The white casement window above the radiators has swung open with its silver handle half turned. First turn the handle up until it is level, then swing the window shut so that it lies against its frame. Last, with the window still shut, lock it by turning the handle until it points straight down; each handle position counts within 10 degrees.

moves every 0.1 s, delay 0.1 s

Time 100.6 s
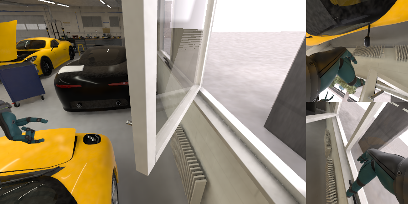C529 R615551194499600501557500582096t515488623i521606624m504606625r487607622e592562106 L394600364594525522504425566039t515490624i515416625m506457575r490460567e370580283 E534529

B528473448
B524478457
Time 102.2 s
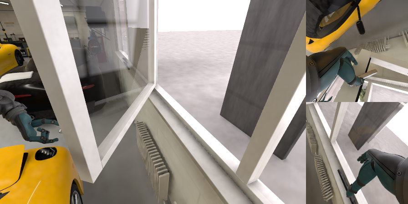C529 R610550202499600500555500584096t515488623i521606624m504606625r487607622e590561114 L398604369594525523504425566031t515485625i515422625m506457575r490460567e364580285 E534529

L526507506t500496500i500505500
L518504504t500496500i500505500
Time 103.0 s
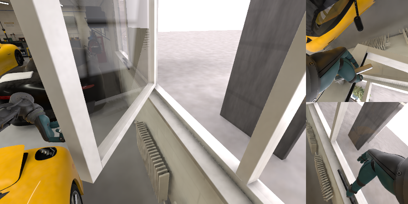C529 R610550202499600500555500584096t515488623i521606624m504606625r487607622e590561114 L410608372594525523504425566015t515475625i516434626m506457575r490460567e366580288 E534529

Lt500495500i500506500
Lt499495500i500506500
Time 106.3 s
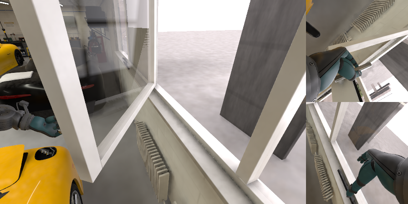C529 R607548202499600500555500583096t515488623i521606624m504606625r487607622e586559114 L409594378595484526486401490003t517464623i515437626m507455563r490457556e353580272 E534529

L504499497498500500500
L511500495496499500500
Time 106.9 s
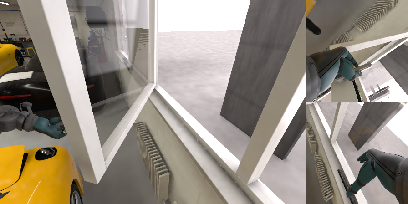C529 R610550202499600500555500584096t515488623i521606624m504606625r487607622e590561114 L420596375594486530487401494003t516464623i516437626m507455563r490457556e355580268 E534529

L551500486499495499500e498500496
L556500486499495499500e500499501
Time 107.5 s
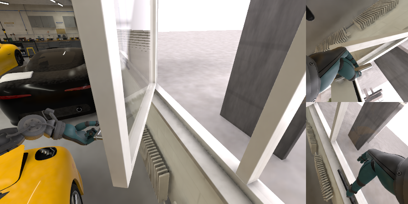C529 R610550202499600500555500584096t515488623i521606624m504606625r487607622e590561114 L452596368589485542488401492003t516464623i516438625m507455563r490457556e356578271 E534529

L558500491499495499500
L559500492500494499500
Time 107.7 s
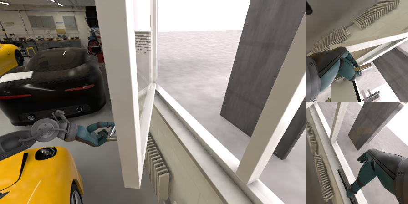C529 R610550202499600500555500584096t515488623i521606624m504606625r487607622e590561114 L460596367588486545489401492003t516464623i516438625m507455563r490457556e357578274 E534529

L560501494500494499500
L560501495499494499500
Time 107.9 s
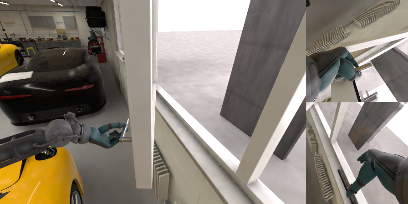C529 R610550202499600500555500584096t515488623i521606624m504606625r487607622e590561114 L471596367586486549489401491003t516464623i516438625m507455563r490457556e361578280 E534529

L559501496499494499500
L559501497500494500500e539511542
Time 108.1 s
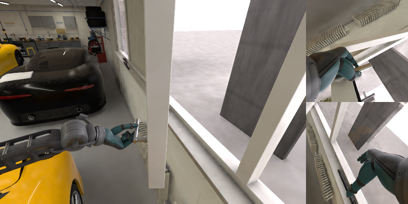C529 R610550202500600500555500584096t515488623i521606624m504606625r487607622e590561114 L483596366584485552489401491003t516464623i516438625m507455563r490457556e367580289 E534529

L559501499500494500500e544509540
L559500500500494500500
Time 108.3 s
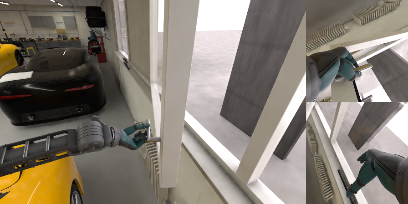C529 R610550202500600500555500584096t515488623i521606624m504606625r487607622e590561114 L495596366582486556489401490003t516465623i516438625m507455563r490457556e374583297 E534529

L559501501500494499500
L559501503500494499500
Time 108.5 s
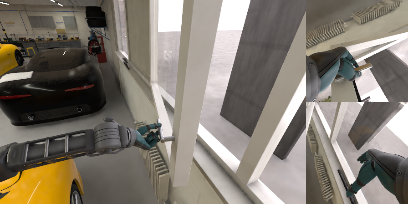C529 R610550202500600500555500584096t515488623i521606624m504606625r487607622e590561114 L506596367579486559490401490003t516465623i516438625m507455563r490457556e384584305 E534529

L559501504500494499500
L558501505500493500500
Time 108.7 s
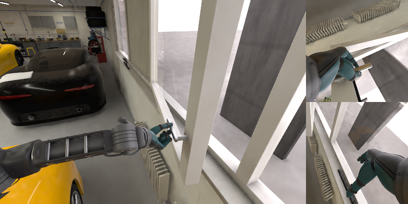C529 R610550202500600500555500584096t515488623i521606624m504606625r487607622e590561114 L518596368577485563490401489003t516465623i516438625m507455563r490457556e395586311 E534529

L558501507500493500500e562505516
L557501508500494500500e562502511
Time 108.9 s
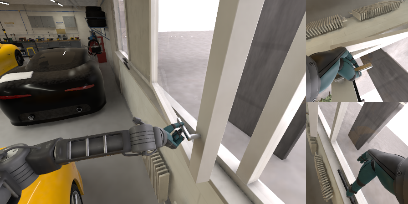C529 R610550202500600500555500584096t515488623i521606624m504606625r487607622e590561114 L529596370574485566490401489003t516465623i516438625m507455563r490457556e408588316 E534529

L554500508500494499500e558501506
L548500508500494499500e554500502
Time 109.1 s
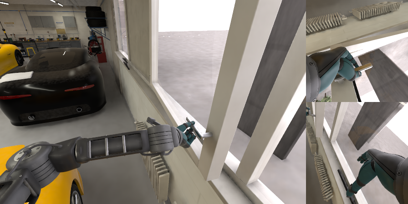C529 R610550202499600500555500584096t515488623i521606624m504606625r487607622e590561114 L541596372571485569491401488003t515465623i516438625m507455563r490457556e420589319 E534529

L540500507500495500500
L534500506500496500500
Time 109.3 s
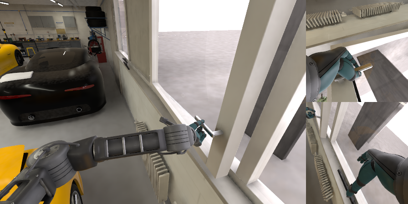C529 R610550202500600500555500584096t515488623i521606624m504606625r487607622e590561114 L550596374568485572491401488003t515465623i516438625m507455563r490457556e432589319 E534529

L526500505500497500500
L520500504
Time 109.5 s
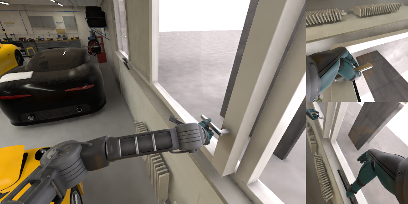C529 R610550202500600500555500584096t515488623i521606624m504606625r487607622e590561114 L557596376566486574492401488003t515464623i516438625m507455563r490457556e440588319 E534529

L514501502501498500500
L510501501
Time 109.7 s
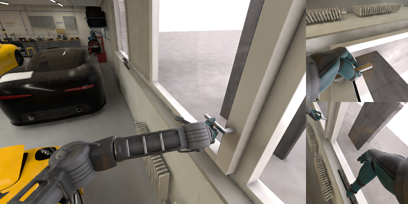C529 R610550202500600500555500584096t515488623i521606624m504606625r487607622e590561114 L562596377565486575492401488003t515464623i516438625m507455563r490457556e446588318 E534529

L506501500
hold
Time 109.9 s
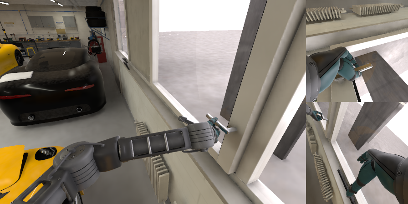C529 R610550202500600500555500584096t515488623i521606624m504606625r487607622e590561114 L564596378564485575492401488003t515465623i516438625m507455563r490457556e448588317 E534529

hold
hold
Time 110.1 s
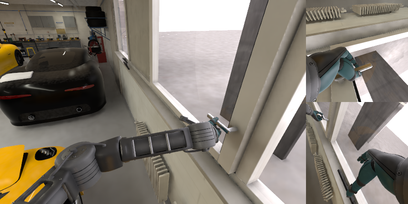C529 R610550202499600500555500584096t515488623i521606624m504606625r487607622e590561114 L564596378564485575492401488003t515465623i516438625m507455563r490457556e448588317 E534529

L500500499
L502500501
L504500502500499500500
L505500503
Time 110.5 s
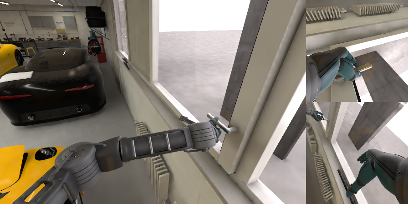C529 R610550202499600500555500584096t515488623i521606624m504606625r487607622e590561114 L565596378564486575492401488003t515465623i516438625m507455563r490457556e449588317 E534529

L505500502
L504500502
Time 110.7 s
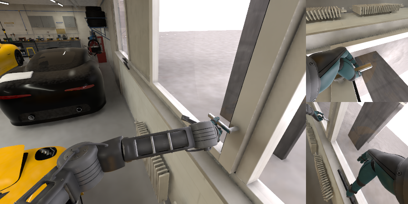C529 R610550202500600500555500584096t515488623i521606624m504606625r487607622e590561114 L566596379564486576492401488003t515464623i516438625m507455563r490457556e450588317 E534529

L504501502501499499500
L505500502
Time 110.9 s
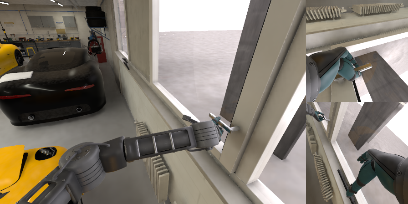C529 R610550202500600500555500584096t515488623i521606624m504606625r487607622e590561114 L567596379564486576492401488003t515464623i515438625m507455563r490457556e452587317 E534529

L505500502500498500500
L504500502
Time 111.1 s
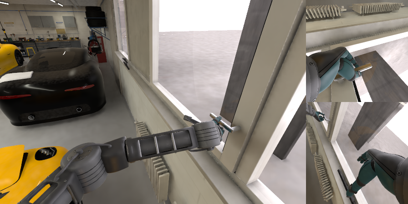C529 R610550202499600500555500584096t515488623i521606624m504606625r487607622e590561114 L568596379563485576491401488003t515465623i516438625m507455563r490457556e453588316 E534529

L505500502
L507500503
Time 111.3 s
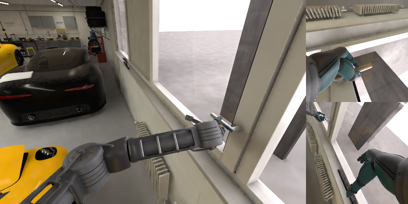C529 R610550202499600500555500584096t515488623i521606624m504606625r487607622e590561114 L569596380562486577492401488003t515465623i516438625m507455563r490457556e454587316 E534529

L500498501
L499499501t506461477i509544474
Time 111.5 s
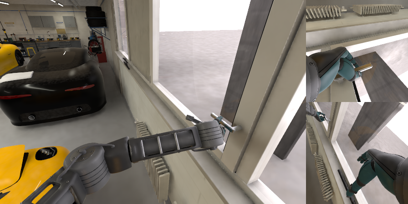C529 R610550202499600500555500584096t515488623i521606624m504606625r487607622e590561114 L569596380562486577492401488004t515465623i516439625m507455563r490457556e455587316 E534529

L500499501
hold
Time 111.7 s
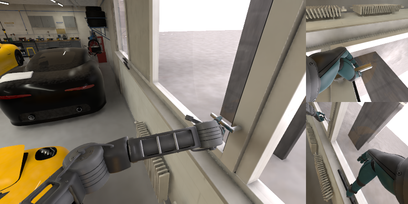C529 R610550202499600500555500584096t515488623i521606624m504606625r487607622e590561114 L569596380562486577492401488003t515465623i516438625m507455563r490457556e454587316 E534529

Lt506462478
hold
L501501501500500499500
L502504501496500497500
